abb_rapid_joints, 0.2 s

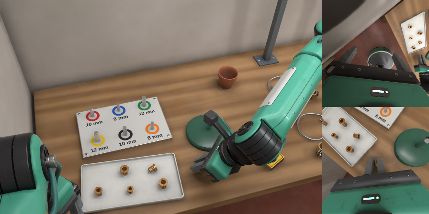R joints 73 40 -94 121 -144 81 -93, 565 -132 31, 57 0 -82, 0 -100 0, 11. L joints 93 39 -77 87 -89 104 -132, 651 237 243, 0 0 -100, 0 -100 0, 110. Torso joints 561. Camera 408 340 783, 32 -59 -74, -87 -49 0
T_ROB_R: MoveAbsJ [73.0,40.3,-93.6,121.1,-143.7,81.2,-93.1], vmax, fine, tool0;
T_ROB_R: g_MoveTo 11.1;
T_ROB_L: MoveAbsJ [92.8,39.3,-77.3,86.7,-88.7,104.5,-132.2], vmax, fine, tool0;
T_ROB_L: g_MoveTo 110.0;
Set_torso [560.8];

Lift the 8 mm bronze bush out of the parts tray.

T_ROB_R: MoveAbsJ [72.4,40.1,-94.0,120.8,-144.6,80.8,-92.8], vmax, fine, tool0;
T_ROB_R: g_MoveTo 0.0;
